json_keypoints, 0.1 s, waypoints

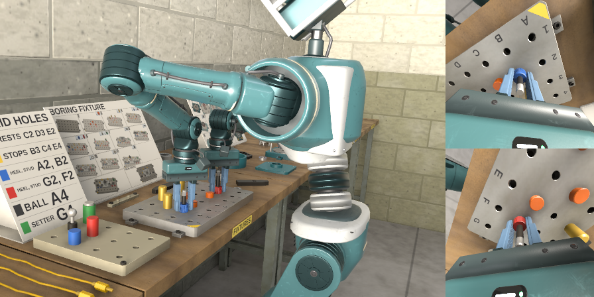R 302 -54 42, 0 0 -100, 67 74 0, 25. L 302 147 41, 0 0 -100, 66 75 0, 25. Base. Camera -266 1133 431, 42 -89 -20, -90 -44 6
{"right": {"points": [301.4, -53.5, 161.8, 286.3, -70.5, 41.8, 316.8, -36.8, 41.8]}, "left": {"points": [302.5, 146.1, 161.4, 317.0, 163.5, 41.4, 287.1, 129.8, 41.4]}, "base": [0.0, 0.0, 0.000]}

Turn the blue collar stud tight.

{"right": {"points": [301.7, -53.6, 162.5, 289.2, -67.6, 42.6, 314.2, -39.8, 42.5]}, "left": {"points": [302.7, 145.8, 162.5, 314.7, 160.1, 42.6, 290.0, 132.2, 42.5]}, "base": [0.7, -0.1, 0.000]}
